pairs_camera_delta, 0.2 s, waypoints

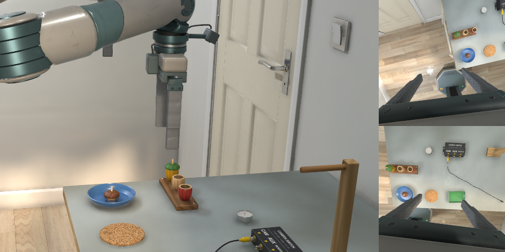R -46 11 1279, -5 95 31, 19 31 -93, 128. L -221 -210 1667, -5 95 31, 19 31 -93, 128. Camera 673, 5 -95 -31

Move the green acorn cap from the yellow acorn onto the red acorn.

R: position x=+1 y=+0 z=+1 grip=-40 | L: position x=-1 y=+0 z=+0
